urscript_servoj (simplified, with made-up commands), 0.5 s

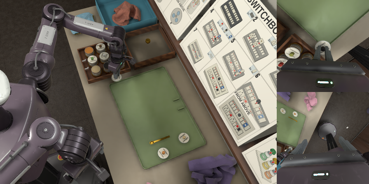R joints 170 23 -120 114 -68 68 -157, 334 -80 491, 0 0 -100, -48 -88 0, 110. L joints 78 98 -97 100 -73 7 74, 306 506 99, -4 -16 -99, -29 -94 16, 13. Torso joints 793. Base. Camera 503 -262 1327, -5 48 -87, 99 12 1
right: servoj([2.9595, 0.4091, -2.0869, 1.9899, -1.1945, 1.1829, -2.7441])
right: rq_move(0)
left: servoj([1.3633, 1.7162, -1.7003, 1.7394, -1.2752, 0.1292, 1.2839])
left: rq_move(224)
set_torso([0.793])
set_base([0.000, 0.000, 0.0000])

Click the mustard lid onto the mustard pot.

right: servoj([2.9597, 0.4085, -2.0900, 1.9881, -1.1949, 1.1830, -2.7478])
left: servoj([1.3616, 1.7903, -1.7582, 1.4690, -1.3077, 0.2552, 0.9390])
left: rq_move(255)
set_base([0.000, 0.000, 0.0001])
